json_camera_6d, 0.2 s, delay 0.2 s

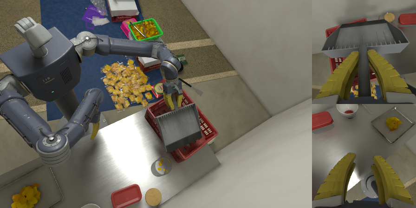R -383 176 1075, -27 89 36, -96 -26 -7, 47. L 103 14 1086, 13 85 52, -89 33 -32, 17. Camera 1296, 18 -41 -90
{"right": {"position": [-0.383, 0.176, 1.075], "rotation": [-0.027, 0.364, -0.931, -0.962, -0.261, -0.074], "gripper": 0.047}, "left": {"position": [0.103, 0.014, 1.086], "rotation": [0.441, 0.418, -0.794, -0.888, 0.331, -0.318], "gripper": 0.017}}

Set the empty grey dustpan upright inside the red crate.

{"right": {"position": [-0.384, 0.176, 1.075], "rotation": [-0.027, 0.364, -0.931, -0.962, -0.261, -0.074], "gripper": 0.046}, "left": {"position": [0.166, -0.007, 1.111], "rotation": [0.575, 0.418, -0.703, -0.799, 0.471, -0.374], "gripper": 0.000}}
